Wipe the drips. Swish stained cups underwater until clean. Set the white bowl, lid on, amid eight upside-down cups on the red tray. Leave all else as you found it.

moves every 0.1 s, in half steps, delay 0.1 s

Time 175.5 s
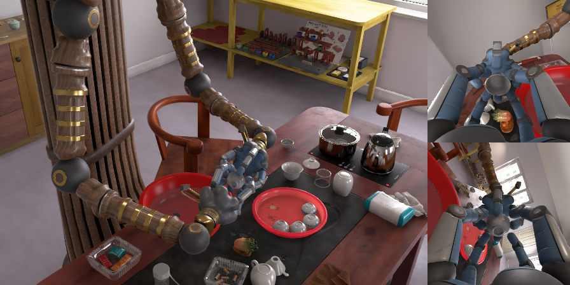C532 R519724551541500591584462462069t500456679i544500679m500544679r456500679e398706534 L519724555459500409416462538049t500533679i536500679m499464678r466500679e484710701

R499498503500500500500t500505500m500495500r505500500
Rt500505500i495500500m500495500r505500500
R498498501499500498500t500505500i495500500m500495500r505500500
Rt500505500i495500500m500495500r505500500
Rt500499500i495500500m500495500r505500500
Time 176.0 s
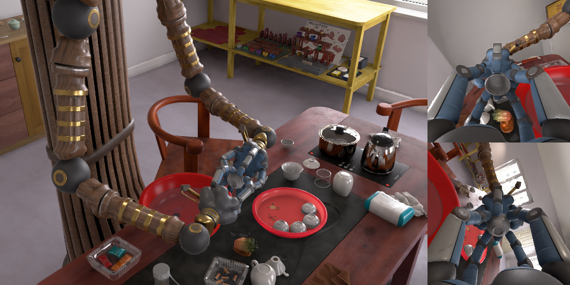C532 R519724551541500591584462462053t500463679i536500679m500536679r464500679e398706534 L520724555459500409415462538049t500533679i536500679m500464678r466500679e484710701

Ri495500500m500499500r501500500
Rt500504499i498500499m500497499r503500499 Lt500497499i495500498m500505498r506501498
R498500504t500508498i493500497m500493497r508501497 Lt500499499i498500499m500502499r502500499
Ri493500496m500492496r509501496 L499498503499500498500t500501500i501500500m500499500r499500500
Lt500501500i501500500m500499500r499500500
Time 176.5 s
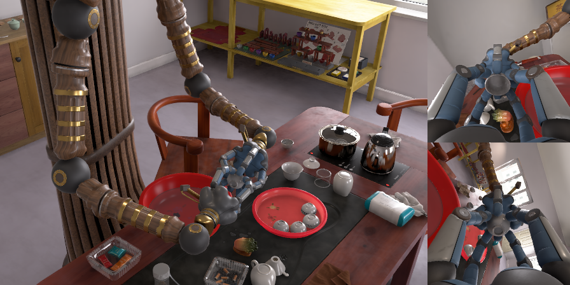C532 R518724551541500591584462462050t500465679i534500679m500535679r465500679e398706534 L520724555459500409415462538050t500534679i537500679m500464678r465500679e484710701

Ri493500497m500492497r508499497 Lt500502500i502500500m500498500r498500500
R496498498 L500498507t500503500i503500500m500498500r498500500
R495498491 L503498512501500502500t500507500i506500500m500494500r494500500
R491498484 L506500522t500510500i508500500m500491500r491500500
R492500482496500500500 L512500532503500501500i505500500
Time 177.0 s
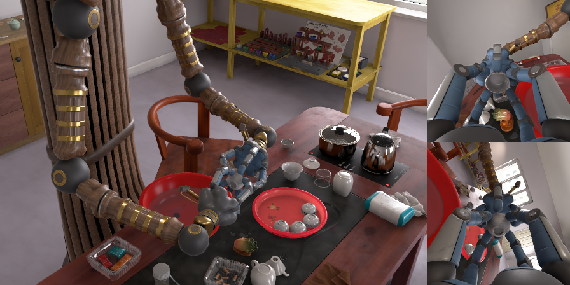C532 R518724549541500591584462462050t500465679i534500678m500534679r465500679e398706533 L520724556459500409416462538061t500539679i542500679m500459679r461500679e484710701

R497506488488502500500 L516504548507500496500m500496500
R507510500482504501500 L517508562512502493500m501500500
R519516517476506502500 L517514573518502492500m500501500e526478568
R529520530470508504500 L517516582525502490500m500501500
R534520536465510504500e491502505 L519520589530502488500
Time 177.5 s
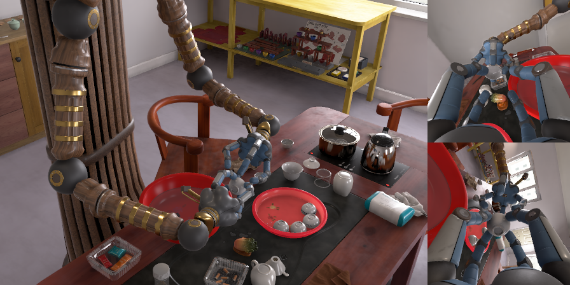C532 R520728549544514588583457465050t500465679i534500678m500534679r465500679e396705532 L525727571460513410414462533072t500546679i545500679m500454679r454500679e486707713

R535522537465512504500e490500506 L519522589530500485500
R533524537466512506500 L518522587529500486500
R533522537467514507500 L517522585530502488500
R534522536468514509500 L517522585531502487500
R535524537469514511500 L517522585531502487500
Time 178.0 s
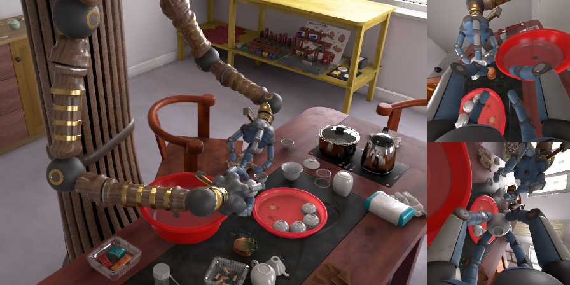C532 R531735558552543574582451471050t500465679i534500678m500534679r465500679e394706534 L530735595463543418409465523072t500546679i545500679m500454679r454500679e494696735

R534524538470516512500t500506497i493501498r508500497 L519522586531502487500
R534522538471516514500 L519522586531502487500
R534522536472516516500 L517522585529500486500
R534522536473516518500 L515522582530500488500
R531520533476514518500e552516535 L513520575528500489500
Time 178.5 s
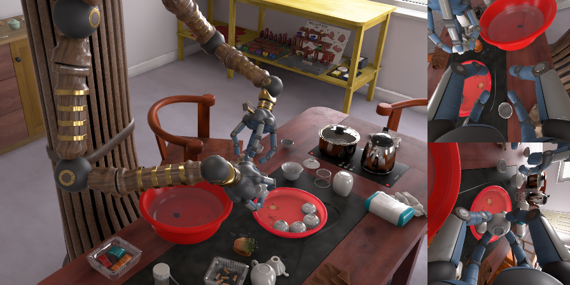C532 R541743567553567552585455472050t500465679i534501679m500535679r465500679e399706535 L536742620471569434405473514072t500546679i545500679m500454679r454500679e499683751

R529520530480514518500e557518550 L514520568525502488500
R525518527482512517500e555512540 L513518562524502489500
R521516525484510516500 L510514554521500492500
R519516521486508515500 L507512549519500493500
R519516521488508516500e556484470 L508512546520500491500
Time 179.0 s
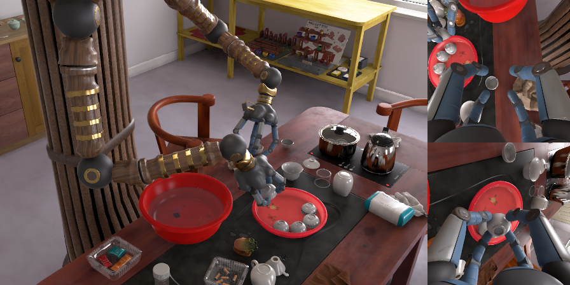C532 R549749574544583534589465470050t500465679i534501679m500535679r465500679e413709543 L540748638478584450403479508072t500546679i545500679m500454679r454500679e502673760

R520516523488508516500e566472450 L507514549520500491500
R522516522487508517500e574470460 L509514552520500491500
R525516523487508517500e579472477 L510516554520500491500
R526516524488508519500 L511516559522502490500
R526516524486506520500i493502497 L509516560523500491500e518472511
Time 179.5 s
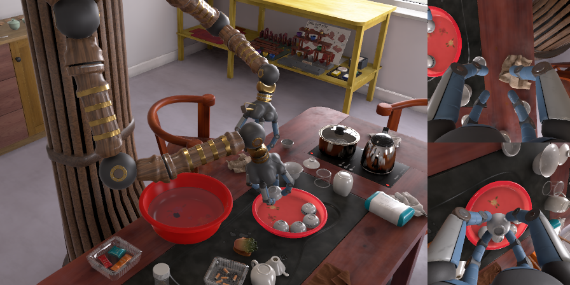C532 R555754580532593520591476467050t500465679i534501679m500535679r465500679e432703535 L543753653485593467401486505072t500546679i545500679m500454679r454500679e504666765

R527516526487506521500 L512518560525500490500
R529520527487506521500 L511518563525500488500
R530520529486506524500e606448513 L512518565525500488500
R528518528488506523500e603448526 L511518563524500489500
R527516523489506520500e588456541 L510516557522500490500
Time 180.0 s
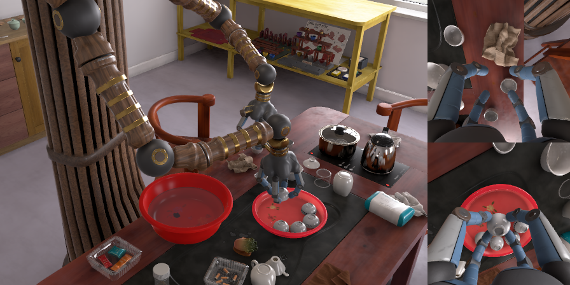C532 R563760587511599506593492463050t500465679i534501679m500535679r465500679e459692536 L548758671495599489400495503072t500546679i545500679m500454679r454500679e506660768

R518512520490504515500 L505510541517500493500
R511506512493502508500 L502506524511500496500
R502502503498500504500 L500502512
hold
R497498499
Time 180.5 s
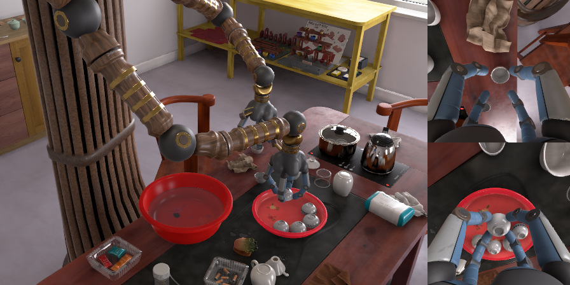C532 R567763591500600500592500461050t500465679i534501679m500535679r465500679e474684543 L550761680500600499400500503072t500546679i545500679m500454679r454500679e507657769

hold
hold
hold
R496498498 L498498497
R495498496
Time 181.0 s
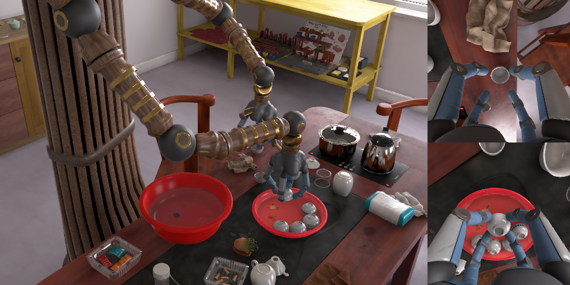C532 R567763591500600500592500461050t500465679i534501679m500535679r465500679e474684543 L550761680500600499400500503072t500546679i545500679m500454679r454500679e507657769

L498498497
hold
hold
R497506499 L496506500t500498500i498500500m500502500r503500499
R497518499 L495516503t500499500
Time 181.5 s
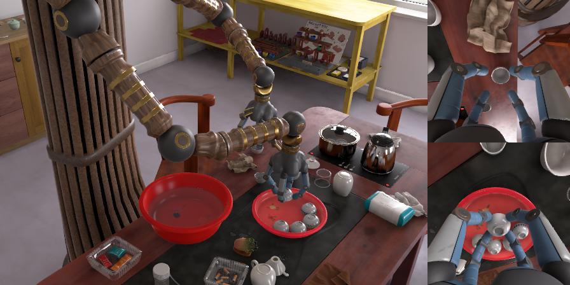C532 R567763591500600500592500461050t500465679i534501679m500535679r465500679e473684543 L550761679500600499400500503072t500546679i545500679m500454679r454500679e508657769

R497530499 L495528503t500496499i493500498m500506498r508500498
R497538499500502500500 L495536503502500499500t500500501i500499500m500499500r500501500
R497536499 L496538500t500497499i496500499m500504499r503500499
R497528499 L497532499t500499500i501500501m500499501r499500501
R497518499 L497520499t500498499i498500500m500502500r502500500
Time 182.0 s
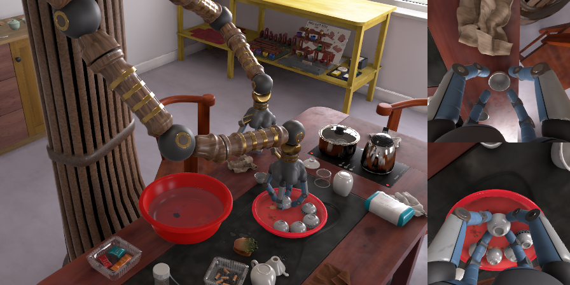C532 R567773591500600500592500460050t500465679i534501679m500535679r465500679e473685546 L549770680500600500400500503065t500542678i541500678m500458678r459500678e506661767

R497510499i494501498m501492497r507501497 L497510499t500496499i494500499m500505499r506500499
L497504499t500499500i499500500m500501500r501500500
Lt500501501i503500501m500499501r497500501
hold
Lm500498501
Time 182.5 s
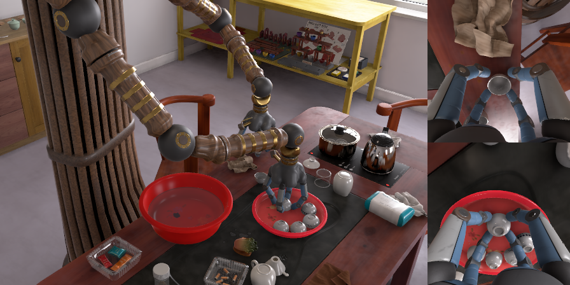C532 R567775591500600500592500461050t500465678i534501679m500535679r466501679e473686547 L549773680500600500400500503062t500541678i540500679m500459678r460500679e506663766

Rt500504499i495501498m501493498r505500498 Lt500498500i497500500m500502500r503500500
Rt500501499i498500499m500498499r502500499 L497498499500502500500t500495500i495500500m500505500r505500500
R497498499500502500500t500499500i501500500m500501500r499500500 Li495500500r505500500
R496498498502500496500t500499500i501500500m500501500r499500500 Lt500495500i495500500m500505500r505500500
R496496498504498491500t500498500i502500500m500502500r498500500 L497498499500498500500t500495500i495500500m500505500r505500500
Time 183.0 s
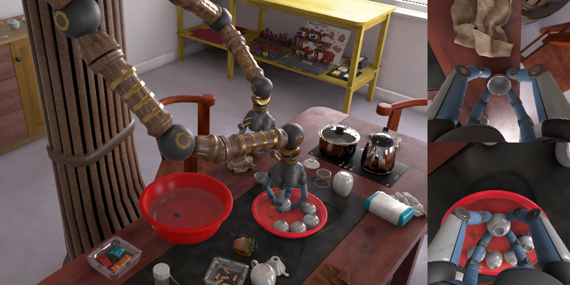C532 R567775591500600500592500460053t500464679i535501679m500536679r464501679e473686547 L549773680500600500400500504054t500537679i537500679m500463679r463500679e506662766

R494492497506498483500t500498500i502500500m500502500r498500500 Lt500495500i495500500m500505500r505500500
R492488498509500476500t500498500i503500500m500503500r497500500e443532473 Lt500495500i495500500m500505500r505500500
R492488498513500470500i503500500e427538473 Lt500501500i495500500m500500499r501500500
R494488497513500467500t500499500r498499500 Lt500501500i494500500
R497488499513500467500i501499500 L500492500t500496498i496500498m500506498r506500498
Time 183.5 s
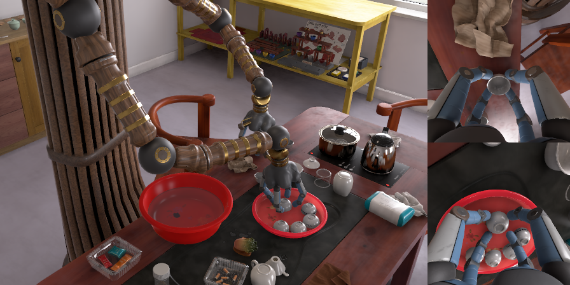C532 R566772590521597508590484460058t500461679i539501679m500539679r461501679e459694541 L549773680500600500400500503048t500534679i531500680m500466679r466500680e506663766

R501490502513500470500 L499482498t500492497i492500496m500510497r510500496
R507492505509500476500 L498470497e510484506
R516494507506500483500 L496462493498500501500t500494498
R524496509505500488500 L494456482493500504500
R529498511 L493454467489500504500
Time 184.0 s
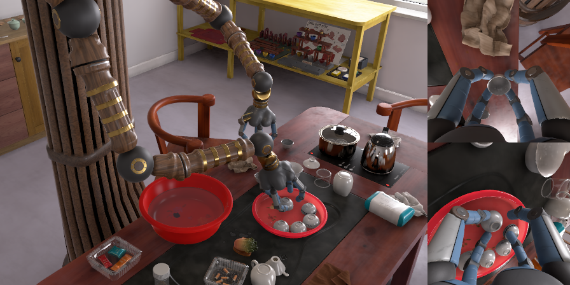C532 R570770592542589517585468458059t500461679i539500679m500540679r461500679e443702542 L549766679499600499400499503045t500532679i530500679m500467679r467500679e507660768

R532498512 L486458448483500507500
R532498512 L483466434478500510500
R528498512 L479472424475500512500
R521496509 L479472420472500511500e498522485
R512492505 L479474415470500512500
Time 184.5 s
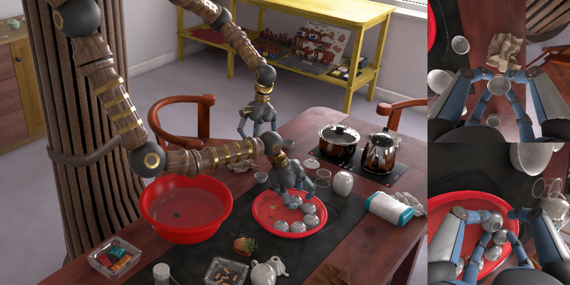C532 R579770596543589517585467458059t500461679i539500679m500540679r461500679e452698543 L545756662491598480400491504045t500532679i530500679m500467679r467500679e506662767

R504486500 L480474417470500513500
R494476497502500499500 L477474416470500512500
R483464491503498498500e487502485 L480474417470500512500
R469454479509496495500e459512477 L480476417470500512500
R458452467515494494500e433524483 L478476418470500512500
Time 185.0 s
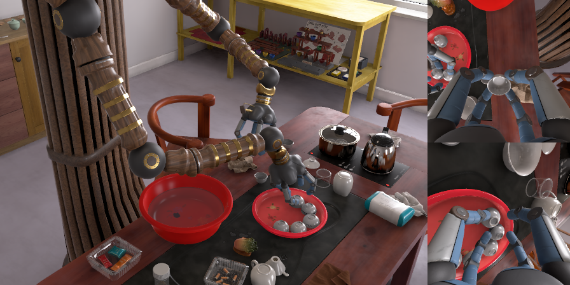C532 R578764595544588519585467458059t500461679i539500679m500540679r461500679e452698541 L539749638479587455402481508045t500532679i530500679m500467679r467500679e505670761

R451460459518492492500e418532501 L479478427474500511500i494499497m500509496
R450468457519490489500 L483480438478500510500
R450472457521490488500 L486482443480500509500
R452474456522490490500 L486484443481500507500
R452476456522490490500 L486484443482498508500
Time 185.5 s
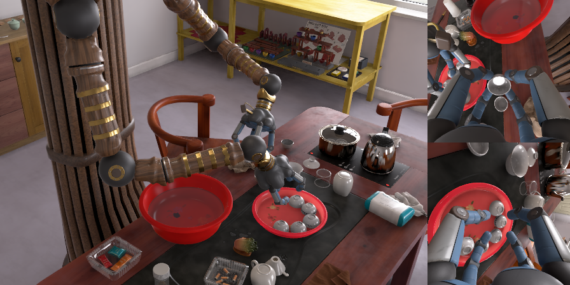C532 R566754584550578538585466459059t500461679i539500679m500540679r461500679e429706542 L535743619471572437405473513045t500532679i530500679m500467678r467500679e502679753

R449478456520490491500 L486484443480500509500
R448476454522490490500e452512521 L483484443480500509500
R446474455522488490500 L484484440479498508500
R444472451524488489500 L482482437479500508500
R440470447527488487500 L481480430478500510500
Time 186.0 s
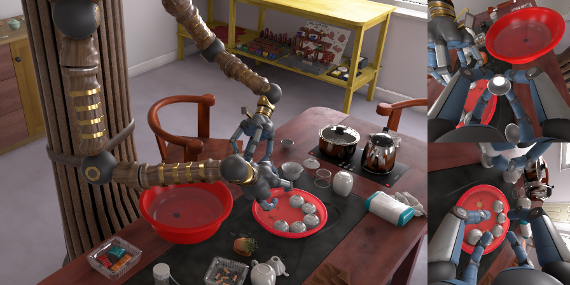C532 R552746573553564556585465460059t500461679i539500679m500540679r461500679e414711551 L531739603466557425407468518045t500532679i530500679m500467678r467500679e499688744

R432468442529486486500 L479478424475500512500
R428466440530484485500 L479478420472498512500
R427466438530484485500e478494466 L477478416472498512500
R426466436531484487500 L479476415472498511500
R425466434532484484500 L478476413470500512500e477538421
